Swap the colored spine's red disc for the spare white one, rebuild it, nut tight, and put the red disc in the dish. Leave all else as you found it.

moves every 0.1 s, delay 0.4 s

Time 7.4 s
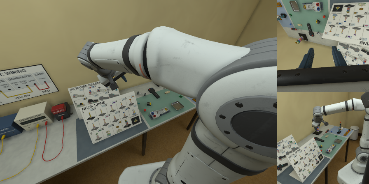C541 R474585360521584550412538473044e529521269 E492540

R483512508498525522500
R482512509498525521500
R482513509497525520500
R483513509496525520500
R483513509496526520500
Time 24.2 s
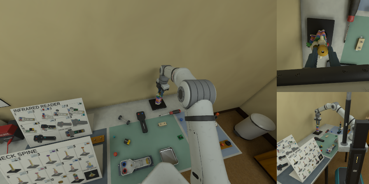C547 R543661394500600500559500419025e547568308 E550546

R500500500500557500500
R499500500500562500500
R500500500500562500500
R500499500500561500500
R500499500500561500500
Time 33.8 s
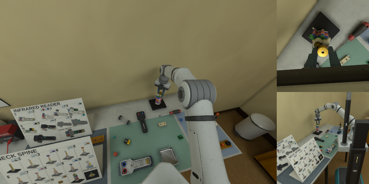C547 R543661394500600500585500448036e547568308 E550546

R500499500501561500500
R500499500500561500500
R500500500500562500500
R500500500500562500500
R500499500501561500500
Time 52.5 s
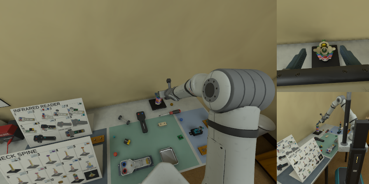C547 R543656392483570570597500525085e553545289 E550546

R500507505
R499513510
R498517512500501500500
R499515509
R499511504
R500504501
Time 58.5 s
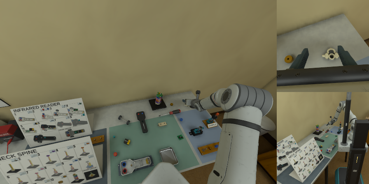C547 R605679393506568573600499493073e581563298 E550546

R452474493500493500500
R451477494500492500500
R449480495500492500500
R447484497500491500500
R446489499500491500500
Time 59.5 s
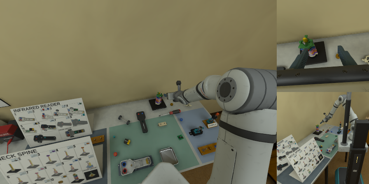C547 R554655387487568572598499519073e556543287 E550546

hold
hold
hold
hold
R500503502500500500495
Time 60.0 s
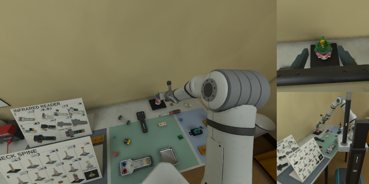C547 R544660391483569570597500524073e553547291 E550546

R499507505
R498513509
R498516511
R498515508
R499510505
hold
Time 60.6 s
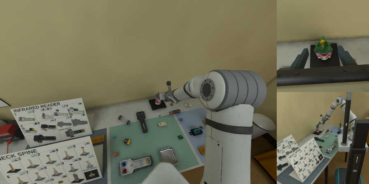C547 R544662392483569570597500524068e553550294 E550546

hold
R500500500
R500500500500500500485
hold
hold
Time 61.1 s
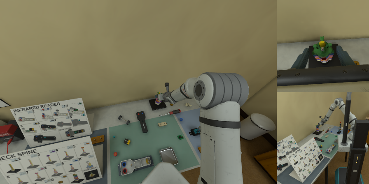C547 R543667395483569570597500524068e553553297 E550546

hold
hold
hold
R500500500500500500496
hold
hold
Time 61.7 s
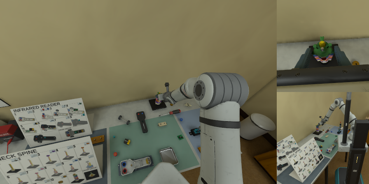C547 R543667395483569570597500524056e553554297 E550546

R500493500
R500485500
R500477500
R500473500
R502470501501500500500
R506471502502500500500
R517481506503501500500
R529493512503502500500
R539509516501502500500
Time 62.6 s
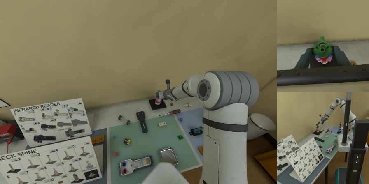C547 R543658395483569570597500524056e553547291 E550546

R544520517500503500500
R545528516
R543531515500502499500
R541534514499502499500
R538535514
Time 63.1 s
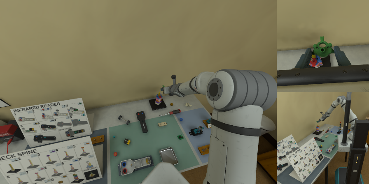C547 R557654401484567572598499522056e560550294 E550546

R536538514
R535540513499500500500
R531543511
R527544510
R520544507499500500500
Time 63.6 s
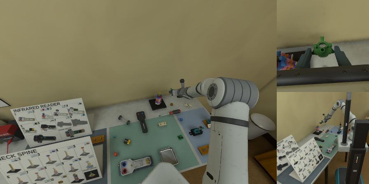C547 R578671409487568572598499519056e572567304 E550546

R512540504
R506529501
R502518500500500500512
R500508500
hold
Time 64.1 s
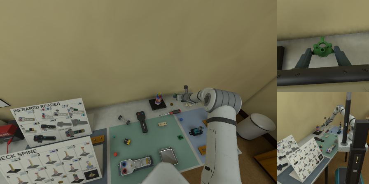C547 R592694414486569571598500520056e581589312 E550546

hold
hold
hold
R499493500
R498485498
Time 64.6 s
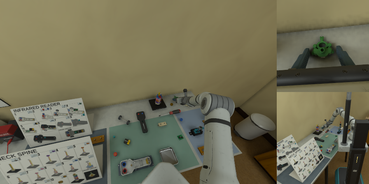C547 R593701415486569571598500519068e582593313 E550546

R494472491
R489464482499501501472
R482462474498501501500
R476464468497501502500
R472467465497501501500
R470468465498501501500
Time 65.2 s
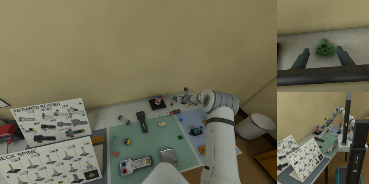C547 R590689410486570570598501519062e580582310 E550546

R467469466498500501500
R465469468
R462470472499499500500
R460470476500498499500
R456472484502497499500
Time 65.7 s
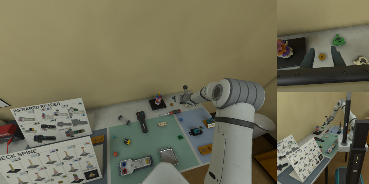C547 R576673393486572568598503517040e571558298 E550546

R454475493503496499500
R458486507503496499500
R466498517502497500500
R479508518501498500500
R490510513
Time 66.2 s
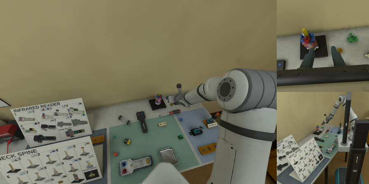C547 R555658383485571569598501521040e558543286 E550546

R497507506
hold
hold
R500499500
hold
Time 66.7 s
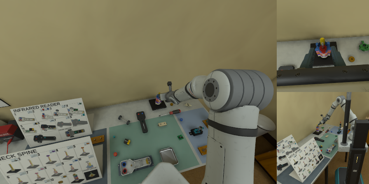C547 R545660389483570570597500524040e553547291 E550546

R499500501500500500494
R499504503
R498508506
R497514510
R497517514
R498516511
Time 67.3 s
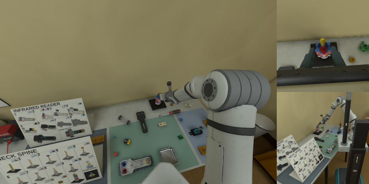C547 R544661390483569570597500524038e553547292 E550546

R499512506
R499506502
hold
hold
R500499499500500500485
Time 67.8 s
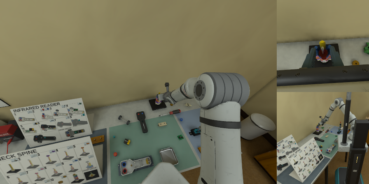C547 R543668395483570570597500524034e553554297 E550546

hold
hold
hold
R500500500
hold
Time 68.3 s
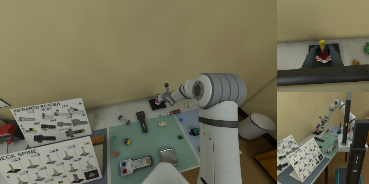C547 R543669395483570570597500524026e553554298 E550546

R500500500500500500495
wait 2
R500493500
R500485500
R500476500
R500472500
R499470500501499500500
R496471500502498500500
R486481501502496500500
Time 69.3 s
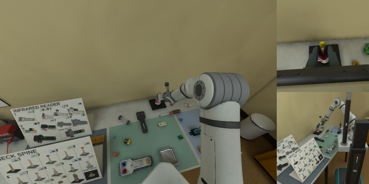C547 R543665395483570570597500524023e552551295 E550546

R475496501502493500500
R464514502501490500500
R458527501500488500500
R457536500499487500500
R459541500499487500500
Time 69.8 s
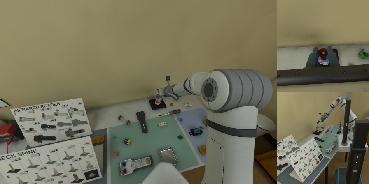C547 R539652396480568571596499528023e551546290 E550546

R462544500499488500500
R465545500500489500500
R468547499500490500500
R472548499499491500500
R479547499499492500500
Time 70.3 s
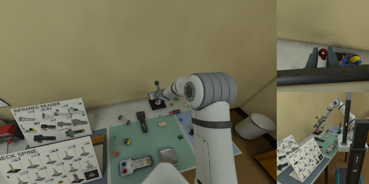C547 R516671396464569563587499550023e543558301 E550546

R487542499499495500500
R493531499
R498519500500499500512
R500509500
hold
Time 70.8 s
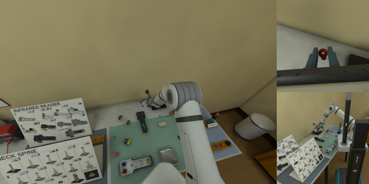C547 R504694395456570557579500562023e538577312 E550546

hold
hold
hold
hold
hold
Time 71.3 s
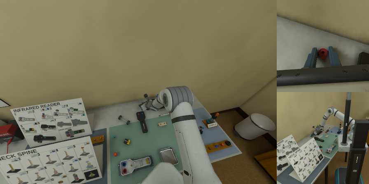C547 R503701395455570556578500563035e537582314 E550546

R500492500
R499482499
R494467494502498501500
R487457488503495502508
R477457480502492502500
R468463472501490501500
R462471466500489501500
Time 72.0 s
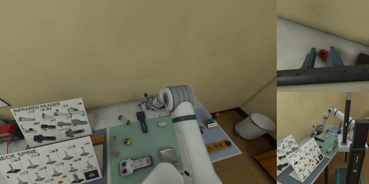C547 R502696395455569556578500563035e537576311 E550546

R458477462500488502500
R457483461499486502500
R456487460499485502500
R455491460498486501500
R454494460498485501500
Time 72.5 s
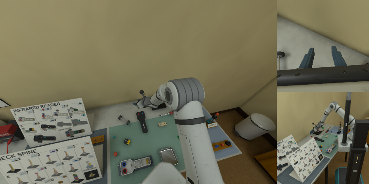C547 R488677381444566550567500575043e532560301 E550546

R454496459498485502500
R454498460499485502500
R454499460499484502500
R454502460498484502500
R454503460498484502500
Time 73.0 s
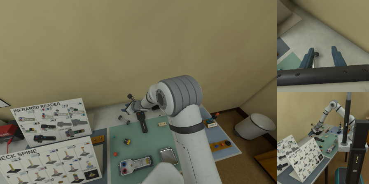C547 R464671360432566532545503589043e522555293 E550546

R454504460499484502500
R454506462499484501500
R454508462499484501500
R454510464500485502500
R454512464500485502500
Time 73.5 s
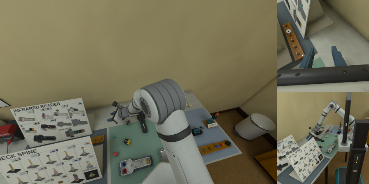C547 R438672337423564508515506599043e510557289 E550546

R454514466500485502500
R455516468500486502500
R456518471501487503500
R459519476502489503500
R469517484501492502500
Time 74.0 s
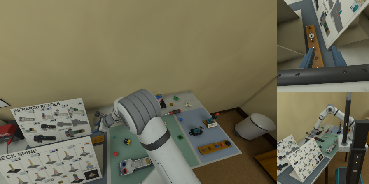C547 R416677319423562488490507599043e495565286 E550546

R481512491500495501500
R492505497500498501500
R497501499
hold
hold
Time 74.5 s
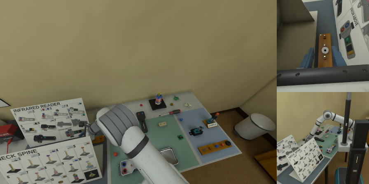C547 R396686306424560473470505595043e483578284 E550546

R498504500500500500492
R495509500
R491517499
R489522499
R492520499
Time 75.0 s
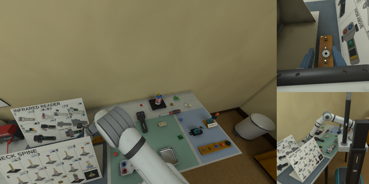C547 R394687306424559473469504595043e482580284 E550546

R497514500
R500507500
hold
hold
R500499500500500500484
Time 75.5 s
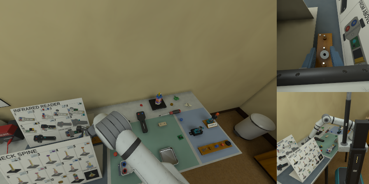C547 R390696305424559473469505595035e479588285 E550546

hold
hold
hold
hold
hold
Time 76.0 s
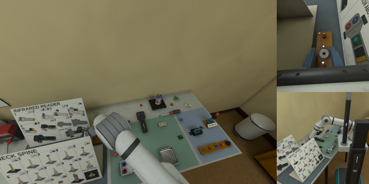C547 R390697305424559473469504595030e478589285 E550546

R500500500500500500495
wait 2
R502493501
R504485502
R511479505500502499500
R519477508499503497500
R530473516498506495500
R538471522497508494500
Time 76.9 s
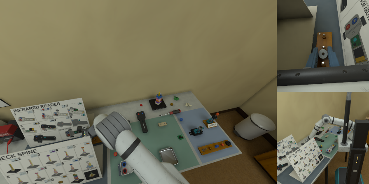C547 R391694306424559473469504595023e479586285 E550546

R542471527497510494500
R542472529497510493500
R542473530498511493500
R543475531498512494500
R543476531499512494500
